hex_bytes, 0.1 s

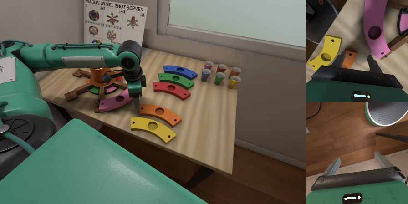R 549 350 -80, 0 100 0, -85 0 52, 110. L -71 454 392, 0 100 0, -17 0 99, 70. Base. Head 32 50. Camera 1317, 0 77 64, 100 0 0

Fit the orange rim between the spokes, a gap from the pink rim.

8008008008008008000007167A58368078049785DB800800800800800
